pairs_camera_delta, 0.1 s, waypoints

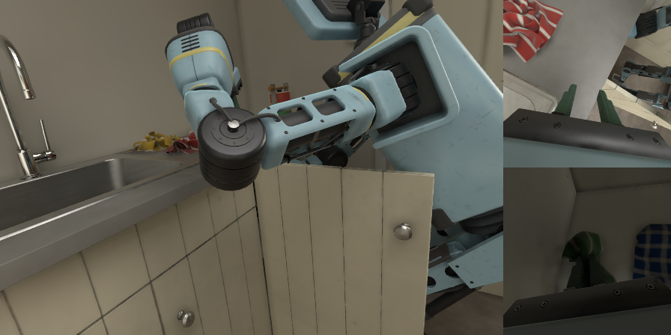R -110 193 1073, -60 67 43, 33 -29 90, 10. L -60 -131 688, 25 70 67, 94 -2 -33, 40. Base. Camera 1064, -12 -96 -26

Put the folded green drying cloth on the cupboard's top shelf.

R: position x=-3 y=+5 z=-3 rotation rx=+0.1 ry=+0.2 rz=+0.1 grip=-4 | L: position x=+0 y=+0 z=+0 rotation rx=-0.3 ry=-0.4 rz=-0.1 | base forward=+0 left=+0 turn_left=+0.0
